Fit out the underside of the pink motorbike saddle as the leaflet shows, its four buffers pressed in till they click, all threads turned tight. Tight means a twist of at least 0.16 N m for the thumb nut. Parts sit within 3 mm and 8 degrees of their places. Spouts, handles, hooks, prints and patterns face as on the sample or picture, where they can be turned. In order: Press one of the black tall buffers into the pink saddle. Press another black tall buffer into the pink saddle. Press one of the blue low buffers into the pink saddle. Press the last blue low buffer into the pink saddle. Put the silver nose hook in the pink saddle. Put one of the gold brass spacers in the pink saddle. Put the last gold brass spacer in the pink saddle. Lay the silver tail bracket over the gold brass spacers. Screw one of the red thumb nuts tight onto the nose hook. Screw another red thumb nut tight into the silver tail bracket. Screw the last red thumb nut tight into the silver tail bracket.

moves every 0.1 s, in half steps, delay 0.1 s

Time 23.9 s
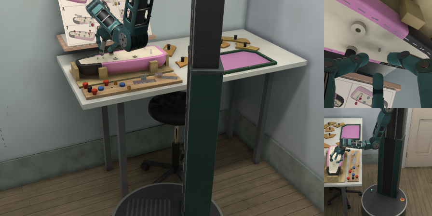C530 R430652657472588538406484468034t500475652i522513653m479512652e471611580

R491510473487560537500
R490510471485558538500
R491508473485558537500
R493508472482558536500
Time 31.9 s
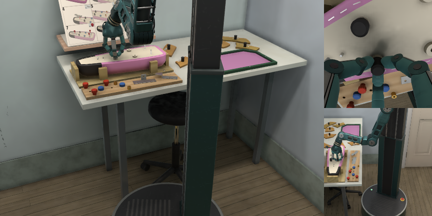C530 R443659659505600502591497459013t500484650i512507650m487507650e476609589

R503536492
R503526492496500497500
R502516495497500499500
R499506498
R500498500500500500500
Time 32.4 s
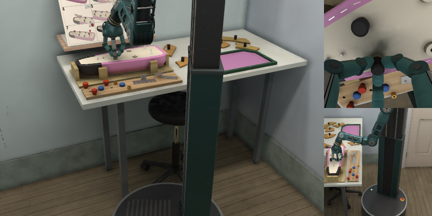C530 R443658659505600502591497459013t500484650i512507651m487507650e476609588

R500496500
hold
Rt500523487i469482477m529483478
Ri470483477
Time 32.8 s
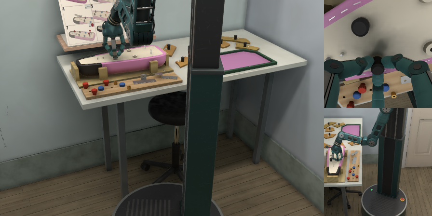C530 R443658659505600502591497459014t500484651i513507651m487507651e477609588

Rt500519490i475486483m524486484
R500500500t500507497i491495495m509495495
Rt500500499i500500499m500500499
Rt500499500i501500500m499500500
Rt500499499i501501499m499501499
Rt500498500i501501500m499501500
Rt500496500i503502500m497502500
Rt500497500
Rt500499500i503502500m497502500
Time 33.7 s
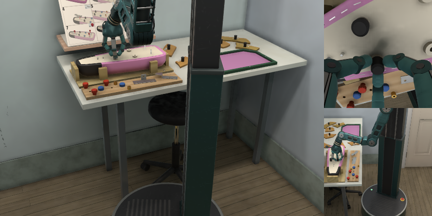C530 R443658659505600502591497459021t500480651i516509651m484509651e477609588

Rt500499501i504502501m497502501
Rt500498501m497502501
R500498500
R499482498500502500500i502501500
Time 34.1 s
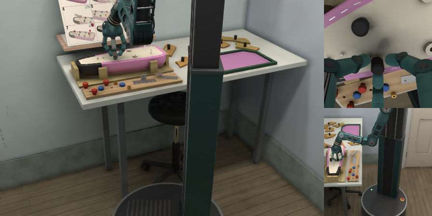C530 R443658659505600502591497459029t500478652i520511652m480511652e477609588

R501464493t500499500
R506462481500508500500
R512474465498516501500
R517496443499524503500
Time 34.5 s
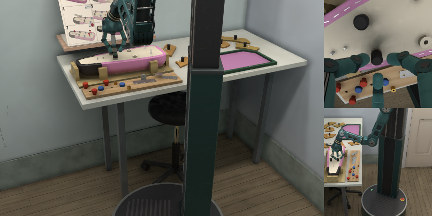C530 R443652657505600502590497456032t500476652i521512652m479512652e477610587

R521518425500532504500t500497500i502501500m497501500
R526538416500536504500
R526550416499536503500
R525558419499536503500
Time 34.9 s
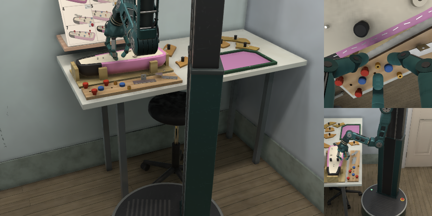C530 R448655642502600501578499437035t500474652i522513652m478513652e482613570

R522558427499532503500
R517548445499524503500
R513532463500516500500
R506516481500508500500
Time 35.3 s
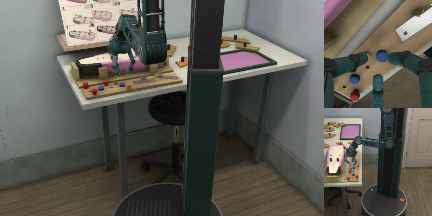C530 R452666627500600500561500421037t500473652i523513652m477513652e489613552

R501506493
hold
hold
R499514503
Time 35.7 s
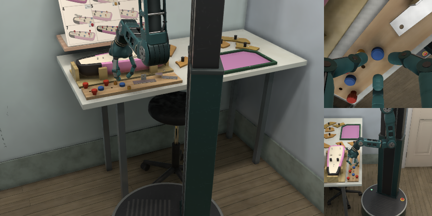C530 R453669624500600500558500419037t500473652i523513652m477513652e491613549

R498528501500502500500
R500532500
R500532500500500500500t500501500i498499500m502499500
R500528500t500504500i496498500m504498500
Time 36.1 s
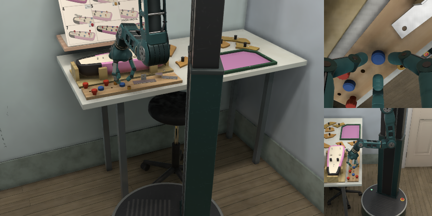C530 R453673624500600500558500418037t500473652i523513652m477513652e491613550

R500522500
R500512500t500504500i496498500m504498500
Rt500504500i496498500m504498500
Ri496498500m504498500
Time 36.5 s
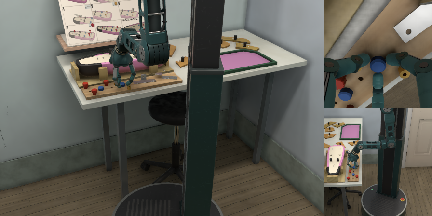C530 R453678624500600500558500419029t500477652i520511652m480511652e490613550

Rt500504500i496498500m504498500
Rt500504501i500500501m499500500
Rt500505498i492496496m508496496
Rt500516491i477487486m523487486
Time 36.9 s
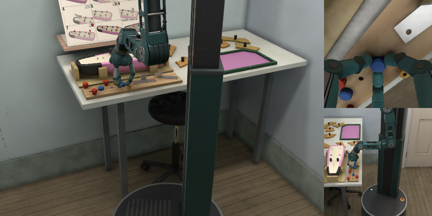C530 R453678624500600500558500419024t500481653i517510653m482510653e490613550

Rt500526483i465480472m535480473
R500498500t500529481i463479469m537479470
R500480500t500528482
R500460504
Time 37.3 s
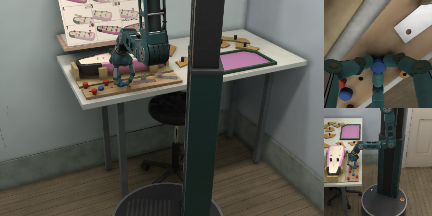C530 R453678624500600500558500419019t500483651i516509652m485509651e490613550

R501444524t500527483
R502438546
R502442568
R503450583
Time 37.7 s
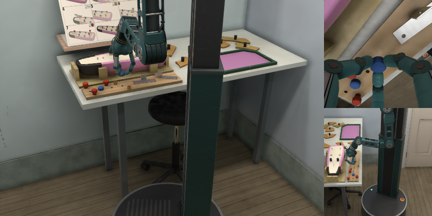C530 R453666631500600500558500419019t500483651i516509652m485509651e488613554

R505458591
R506464593
R506470593
R505474596
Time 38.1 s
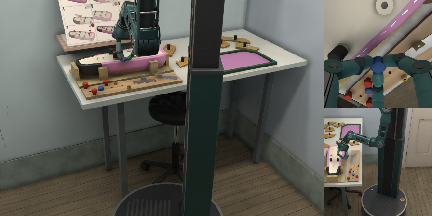C530 R454657650500600500558500419019t500483651i516509652m485509651e482613571

R506476598
R505478596
R505482596
R505486591
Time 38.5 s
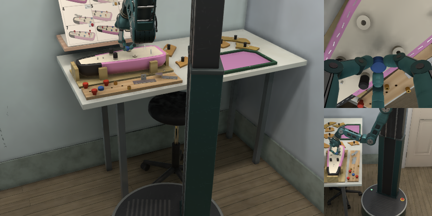C530 R455652671500600499558500419019t500483651i516509652m485509651e479608592

R503488570
R502492546
R502496521
Ri463480469m536481471
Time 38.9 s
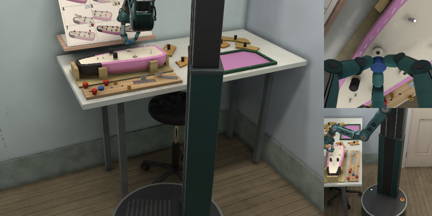C530 R456650685500600499558500419019t500483651i516509652m485509651e477601606

hold
Ri463480469m536481471
R500502500i463480469m536481471
R500518500i463480469m536481471
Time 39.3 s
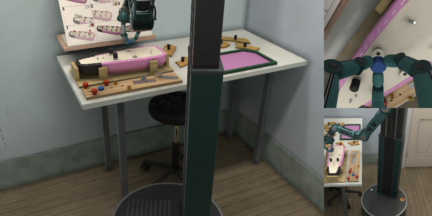C530 R456650685500600500558500419019t500483651i516509652m485509651e477601606

R499532498i463480469m536481471
R499532498i463480469m536481471
R499524498i463480469m536481471
R500520500i463480469m536481471
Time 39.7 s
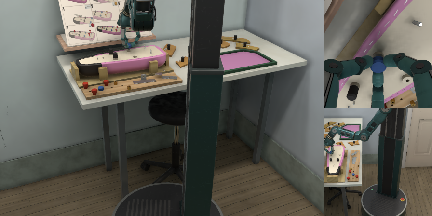C530 R456656685500600500558500419019t500483651i516509652m485509651e478601606

R499518498i463480469m536481471
R500520496500500500500i463480469m536481471
R502526490497500499500i463480469m536481471
R503534487495500498500i463480470m536481471
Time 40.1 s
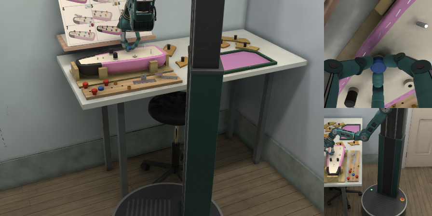C530 R456659685500600501558501419019t500483651i516509651m485509651e478601606

R504542485
R505544482493500499500
hold
hold
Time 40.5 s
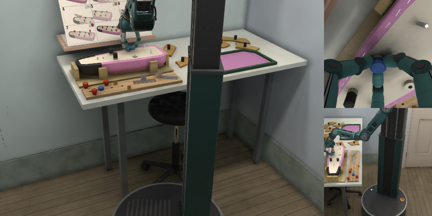C530 R456659685499600501558501418019t500483650i516509651m485509650e477601606

R501528488495500498500
R501516493
R501506497497500499500
R500498500500500500500
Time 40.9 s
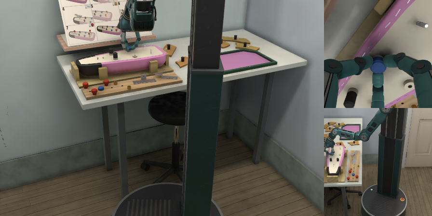C530 R456659685500600500558500419019t500483650i516509651m485509651e477601606

R500496500
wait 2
Rt500515493i480488488m520488488
R498500501t500500499i499500500m501500500
Rt500499500i501500500m499500500
Rt500498500i501500500m499500500
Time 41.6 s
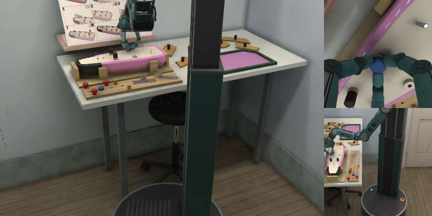C530 R456659685500600500558500419021t500482651i516509652m484509652e478601606

Rt500499500i501500500m499500500
R500498500t500498499i501501499m499501499
R498478496500498500500t500497499i502501499m498501499
R497458490500492500500t500499500i502501499m498501499
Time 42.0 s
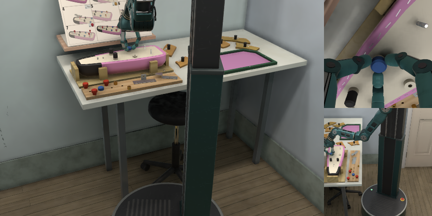C530 R456659685500600500558500419026t500480651i519511652m482510652e478601606

R491450473500482500500t500498501i503502500m497502500
R483452452499470498500t500498502i503502501m497502501
R475468430499454498500t500497501m497502501
R468486413499442498500t500497501
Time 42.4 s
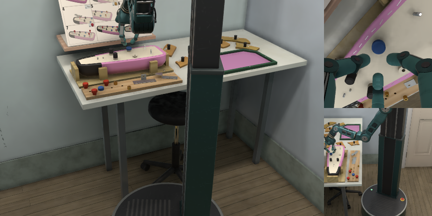C530 R454649679500600501568500427031t500477651i521512651m479512651e478603602

R466504403499438498500
R465516401499436498500
R466526403496436497500
R465532406496436497500t500499500
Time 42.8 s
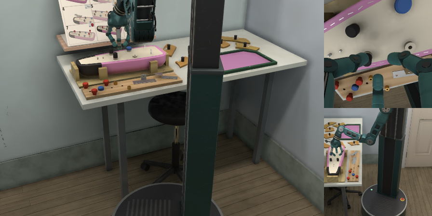C530 R447648660502600502593499464035t500474652i522513652m478513652e478608591

R465538406497438499500
R466540408497438499500
R467542409496440497500
R468542411497440499500
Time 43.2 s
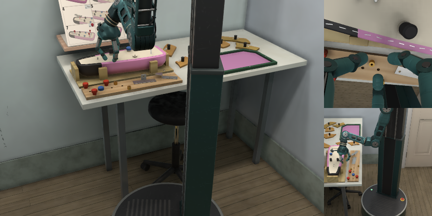C530 R440656639503600501599497510036t500473652i522513652m477513652e478612580

R468544413497442499500
R471544418496446497500
R477536435497458499500
R483524457498472501500
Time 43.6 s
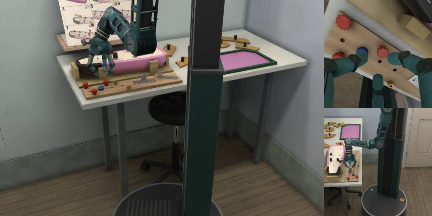C530 R433665620505600502586495552036t500473652i522513652m477513652e479613572

R493512477498486501500
hold
hold
R499500503
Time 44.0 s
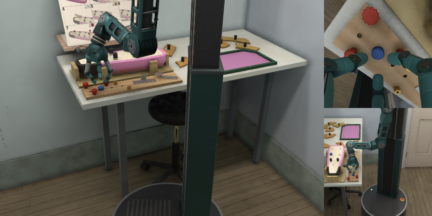C530 R431669614504600502578496563036t500473652i522513652m477513652e479613570

R499502503
R498514501
R500526500499500498500
R500532500
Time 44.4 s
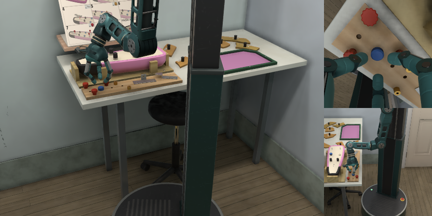C530 R430670615504600501578496562036t500473652i522513652m477513652e479613570

R499532503t500502500i498499500m501499500
R500528500t500504500i496498500m503498500
R500522500
R502512499t500504500i496498500m503498500
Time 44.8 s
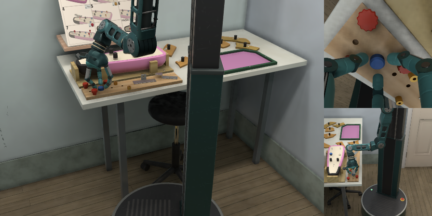C530 R430677615505600501578496562033t500475652i521512652m478513652e479613571

Rt500504500i496498500m503498500
Rt500504500i496498500
Rt500504500i496498500m503498500
Rt500499500i499500500m500500501
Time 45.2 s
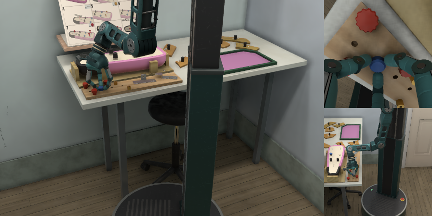C530 R431678615505600501578496562024t500480652i517510652m482511652e479613571

Rt500511495i485491492m515491493
Rt500523487i472484479m528484480
Rt500531481i464479469m536479469
R498498501i465480470
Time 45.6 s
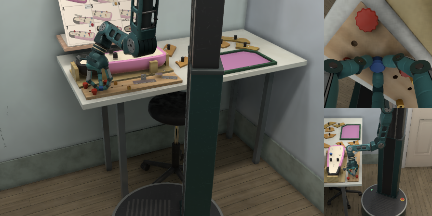C530 R431678615505600501578496562020t500482651i515508651m484510652e479613571

R500482500t500528482i466480471m535480471
R503462505500502500500
R515450522500508500500
R527446542501512502500
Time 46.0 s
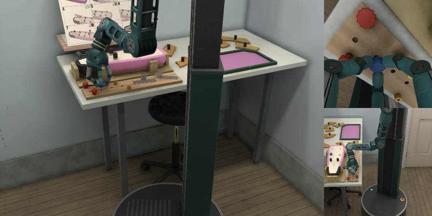C530 R431673616505600501579496562019t500482651i514508651m484509651e479613571

R538450559499516503500
R546456571499520503500
R550460578500522500500
R552466579500524500500
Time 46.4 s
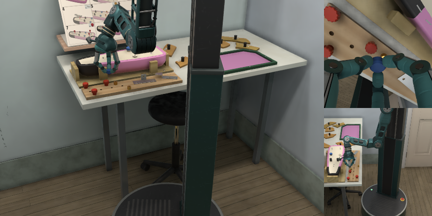C530 R440662629502600500586498551019t500482651i514508651m484509651e479612576

R552470579500524500500
R553472581501522502500
R553474581501522502500
R553476581500524500500
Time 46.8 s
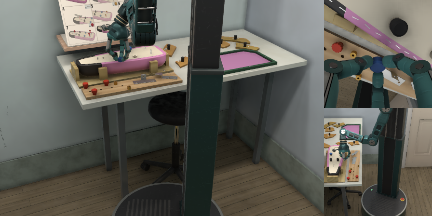C530 R451656646501600500594499535019t500483651i514508651m484509651e479610588

R552478579500524500500
R550480575501522502500
R540484558503516501500
R526488539502510499500
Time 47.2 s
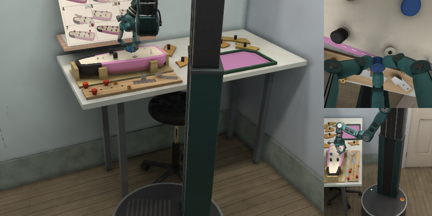C530 R462651663500600499598501519019t500483651i514508651m484509651e483605600

R511494519500506500500
hold
R499500498502500499500
hold
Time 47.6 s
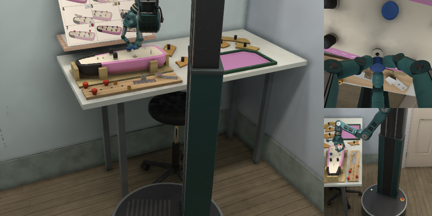C530 R465650667500600499599501515019t500483651i514508651m484509651e484602605

hold
R498516501497500495500
R498532501493500490500
R498532501494500492500
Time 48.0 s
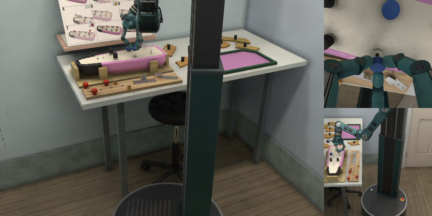C530 R465652667503600498599498515019t500483651i514508651m484509651e484602605

R498524501496500495500
R499518498
R499516498
R500524496499500498500
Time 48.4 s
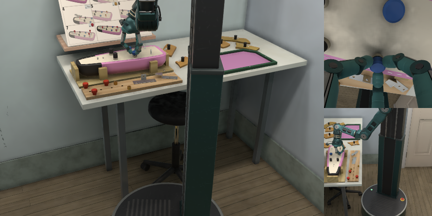C530 R464657667506600496599495515019t500483651i514508651m484509651e482601606

R501536493497500499500t500527483i466481472m535479470
R504544489495500498500m535480471
R505552487492500497500
R501540493
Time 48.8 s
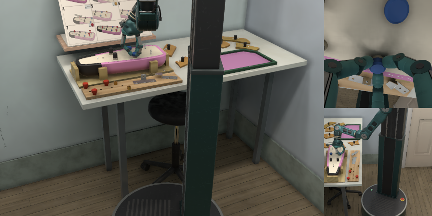C530 R465660666506600495599495515019t500483650i514508649m483510651e482601607

hold
hold
R502526495497500499500
R501514497499500498500
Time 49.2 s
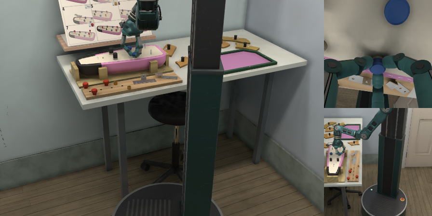C530 R464660666506600495599495515019t500483650i514508649m483510650e482601607

R500506500500500500500
R500498500500500500500
R501498497
hold
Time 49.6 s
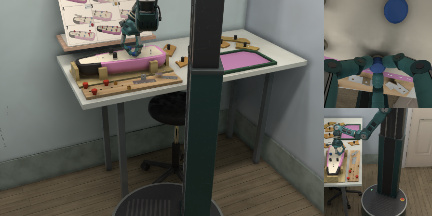C530 R464659667506600495599495515019t500482650i514508650m484509650e482601606

Rt500528483i466480472m534480473
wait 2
Rt500516492i479488487m521488488
R502502499t500502499i498499499m502499499
Rt500499500i501500500m499500500
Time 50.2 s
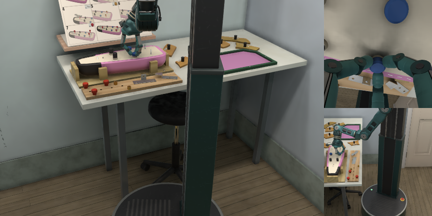C530 R464659667506600495599495515019t500482650i515508651m484509651e482601606

Rt500499500i501501500
Rt500499500i501501500m499501500
Rt500498500i501501500m498501500
Ri502501500
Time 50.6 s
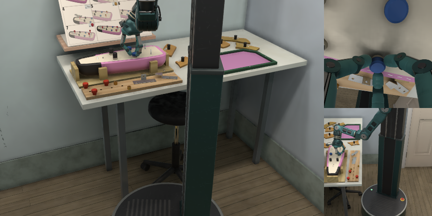C530 R464659667506600495599495515025t500479651i517510651m482511651e482601606

Rt500498500
hold
hold
R501482497502504499500t500499501i503502501m498501501
R508466494503508501500t500498501i504502501
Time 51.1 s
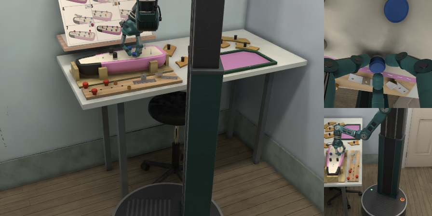C530 R465659667506600495599495515028t500477651i519511651m480511651e482601606

R522466485504516500500t500497501m497501501
R537476475504528500500
R553496463507544501500
R567514454512556501500i501501500
